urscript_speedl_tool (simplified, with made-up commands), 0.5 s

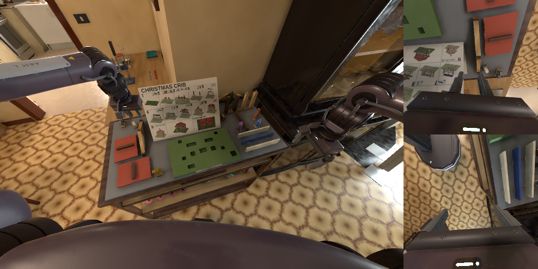R 406 468 268, 0 100 0, -10 0 99, 110. L -318 455 469, -7 96 27, -99 -4 -11, 34. Base. Head 4 52. Camera 672, 0 79 61, 100 0 0

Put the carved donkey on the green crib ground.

right: speedl(in_tool([0.002, 0.001, 0.000, 0.00, 0.00, 0.00]), a=5)
right: rq_move(0)
left: speedl(in_tool([-0.080, 0.195, 0.157, -0.03, -0.30, -0.20]), a=5)
left: rq_move(177)
set_base([0.000, 0.000, 0.000])
set_head([0.00, 0.00])
